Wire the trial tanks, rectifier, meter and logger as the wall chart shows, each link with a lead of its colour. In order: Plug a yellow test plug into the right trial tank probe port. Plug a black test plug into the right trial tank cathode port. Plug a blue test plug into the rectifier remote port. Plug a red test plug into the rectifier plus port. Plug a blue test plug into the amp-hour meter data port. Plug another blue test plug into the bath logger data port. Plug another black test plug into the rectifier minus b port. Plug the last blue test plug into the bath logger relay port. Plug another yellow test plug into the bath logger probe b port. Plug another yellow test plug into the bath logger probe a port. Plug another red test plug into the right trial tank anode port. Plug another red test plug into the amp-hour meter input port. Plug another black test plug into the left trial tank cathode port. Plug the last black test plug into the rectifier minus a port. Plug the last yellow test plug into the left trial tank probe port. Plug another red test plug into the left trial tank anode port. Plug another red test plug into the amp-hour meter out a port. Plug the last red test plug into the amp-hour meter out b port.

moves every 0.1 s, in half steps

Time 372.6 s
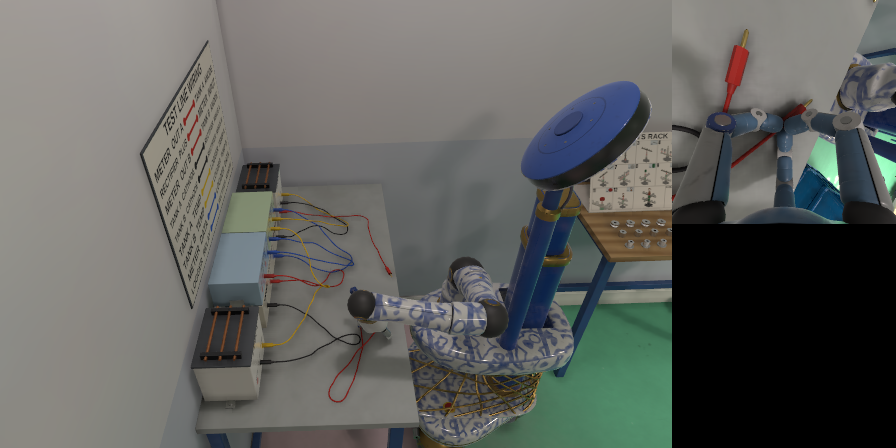C539 R527785483526586544596474494002t500490632i507504628m492506633e591744450

Rt500506496i496498499m508494494
R501504502t500506496i496498499m508494493
R501502502t500507496i495497499m509493493
R501498502t500507495i495497498m510493492
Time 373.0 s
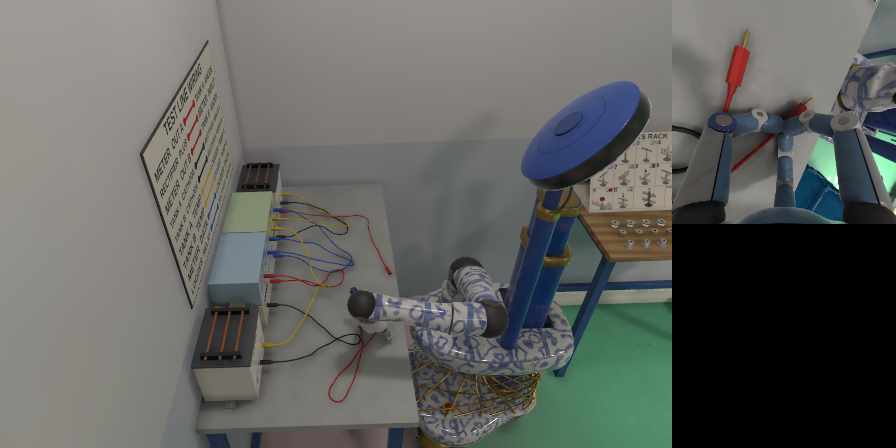C539 R527786483526586544596474494001t500491632i506503628m493506633e591743450

R500492500t500508495i494497497m510492491
R500486500t500507496i495497498m509493493
R501480502t500506497i497498499m508494494
R501476502t500506496
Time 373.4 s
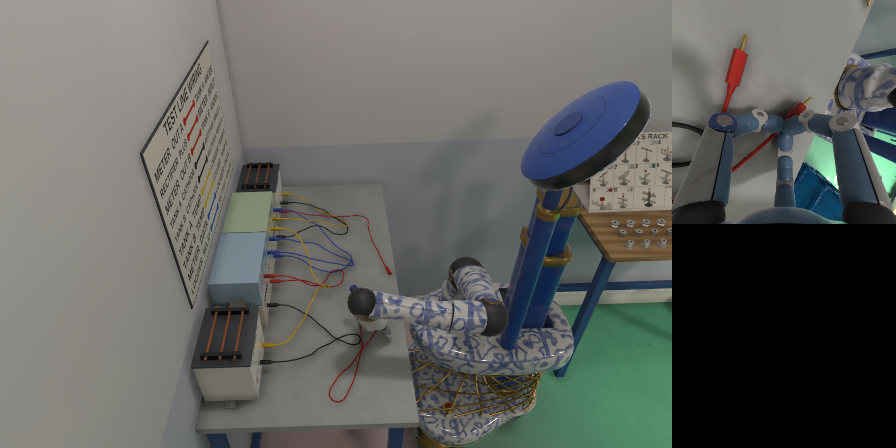C539 R527783483526586544596474494001t500491633i506503629m493506633e591742450

R500474500i496498498m508493493
R500476500
R500486500
hold
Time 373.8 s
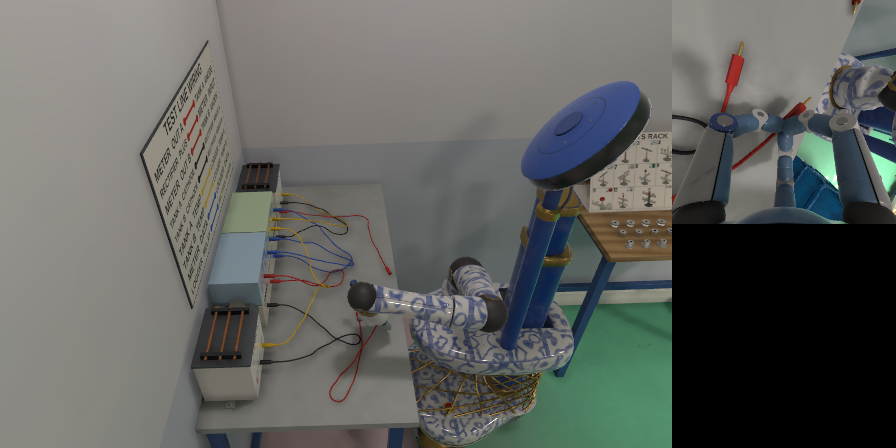C539 R527778483526586544596474494001t500491633i506503630m493506633e591740451

hold
R497484497500492500500t500507495i495497497m510493492
R492470494500480500500t500508494i494497496m511492491
R484474488500464500500
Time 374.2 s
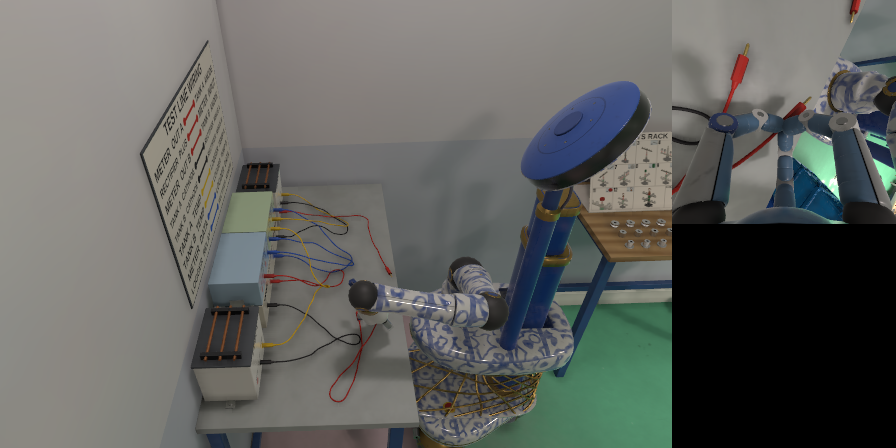C539 R526775482523586546597474501001t500491633i506503630m493506633e592738452

R477484482498448501500
R474492477498440501500t500509494i493496495m512491490
R474496477500440500500t500510493i492495494m513491489
R472498478501440502500t500511492i490495493m514490487
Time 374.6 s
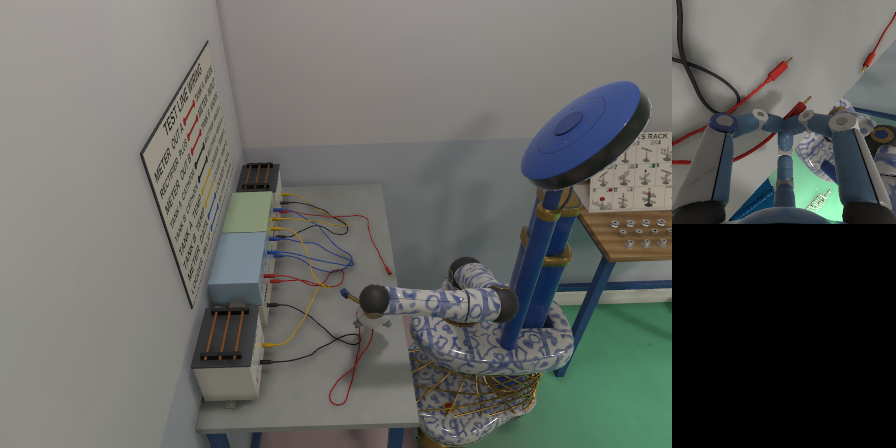C539 R520773478502586551587474541000t500491633i506503630m493506634e598734454

R472500478501438502500t500512491i490494492m515489486
R474500477501438502500
R474500477501438502500
R474498477501438502500
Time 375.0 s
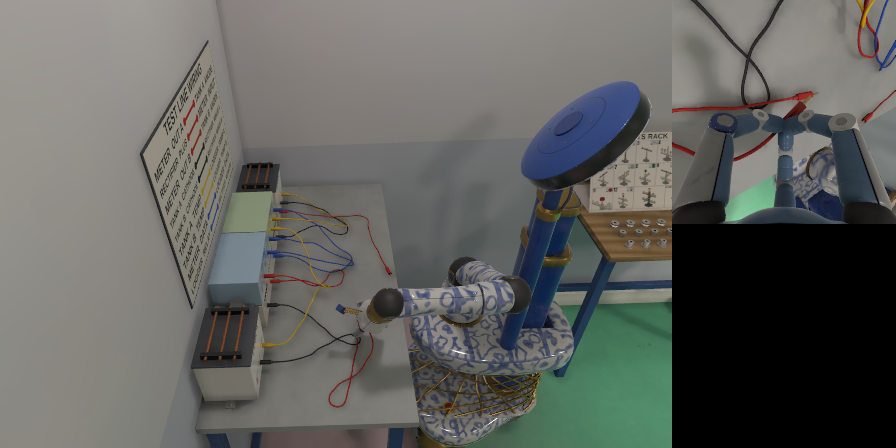C539 R513773473478586546559474576000t500492633i506503630m493506634e606729458

R474498477501438502500
R474498477501438502500
R474500477501438502500
R473500475501438502500
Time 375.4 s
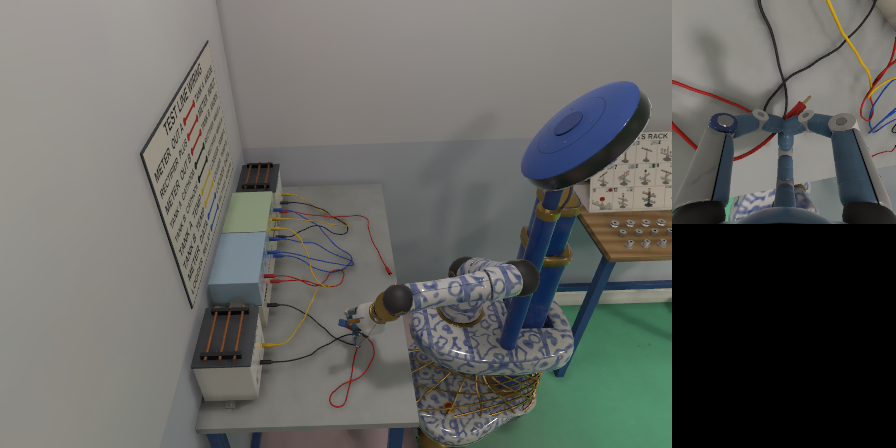C539 R507773468461586534523474594000t500492633i506503630m493506634e611721466

R471498476501438502500
R465500469499440503500
R456500462499442503500
R441500447499456503500
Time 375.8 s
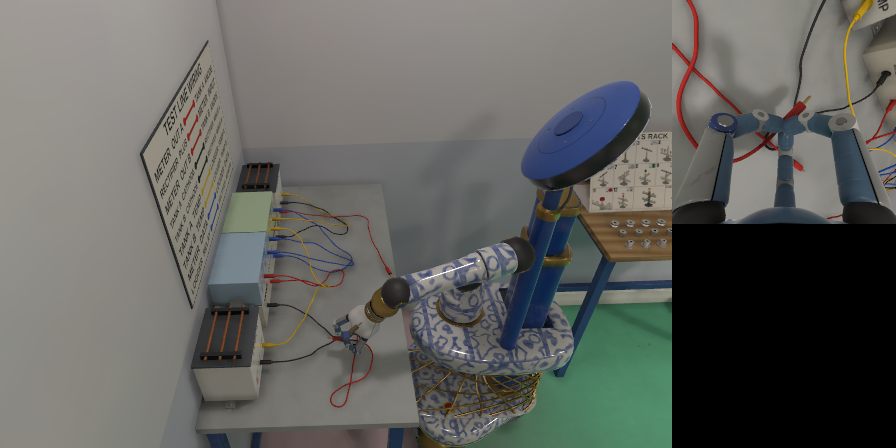C539 R499773460449585513479473594000t500492633i506503630m493506634e608712476

R425500436499470503500
R418502427499484504500
R416502428
R415508431497498505500
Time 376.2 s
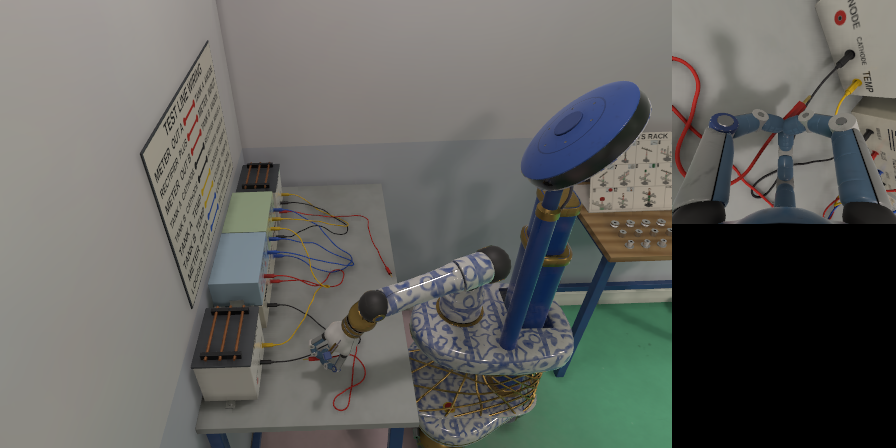C539 R483773445446584504462472588000t500492633i506503630m493506634e591717469

R413514438498500507500
R419522457497500505500
R428526477497500505500
R447520492
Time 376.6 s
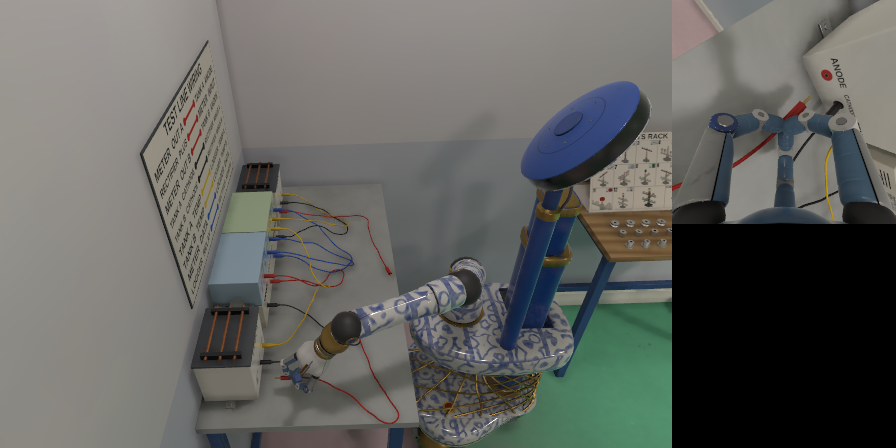C539 R463777433443582504463470588000t500492633i506503630m493506634e574729463

R468514498
R484506503t500510493i492495494m513490489
Rt500508494i493496495m511491490
R500500500498498501500
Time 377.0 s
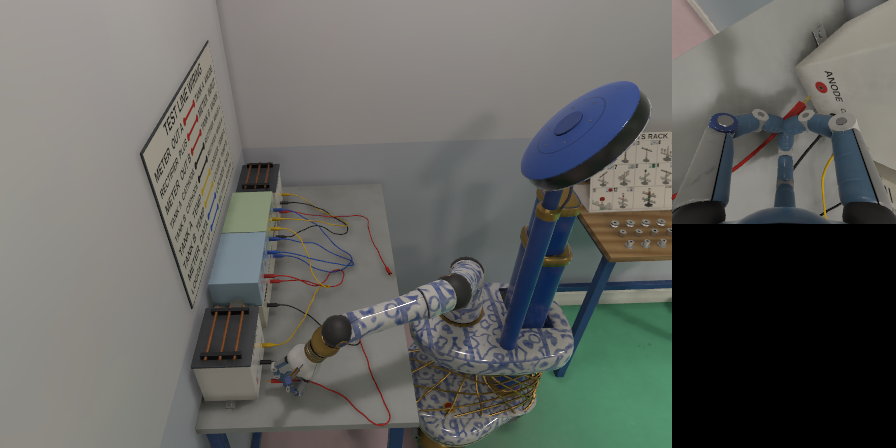C539 R458778433442582503463471588000t500492633i506503630m493506634e570732463

Rt500509494
hold
hold
R491494499499504498500
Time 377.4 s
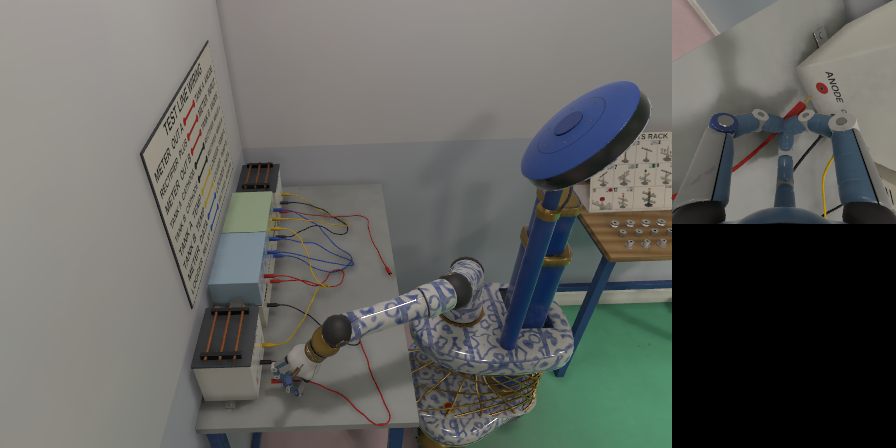C539 R458778433442582502463471588000t500492633i506503630m493506634e570731463

R482490495501506496500
R480494498501506496500
R485498500
R489500504
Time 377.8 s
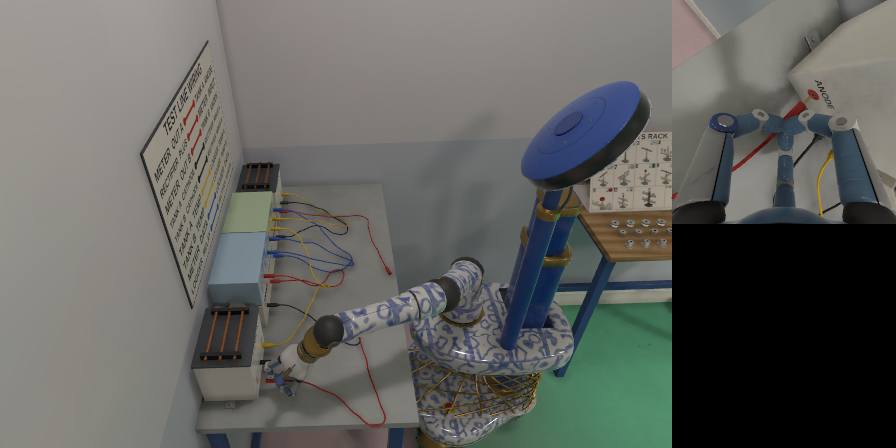C539 R455777433444583505465472589000t500492633i506503630m493506634e563735464

R491504505
R493506504
R495506504
R494502502
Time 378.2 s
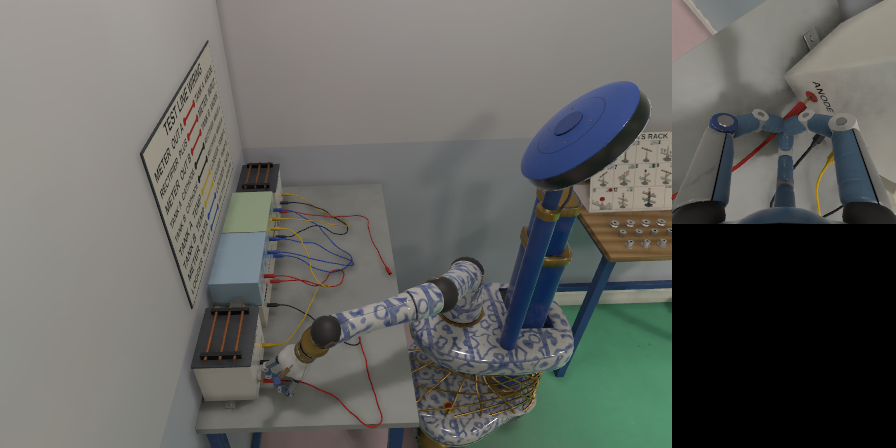C539 R453778434444583505465472589000t500492633i506503630m493506634e562736464

R496498499
hold
hold
R498500501
R496498499499500504500
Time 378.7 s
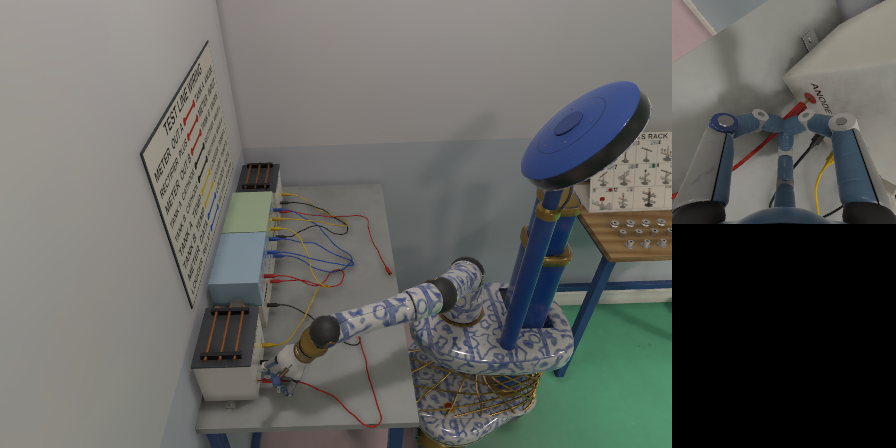C539 R453778433444583505465472589000t500492633i506503630m493506634e561736464

R492498501501500508500
R490498501501500508500t500510493i492495494m513491489
R490500501501500508500t500511492i491495493m514490488
R490500501501500508500t500512491i489494491m515489486
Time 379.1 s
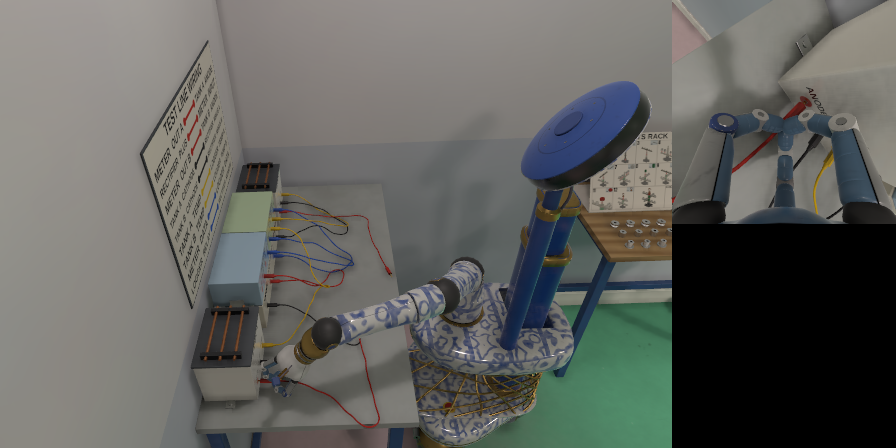C539 R451778433440580505467470589000t500492633i506503630m493506634e563736463

R490498501502500506500
R486500502501500504500
R484500503
R482500502i490494492
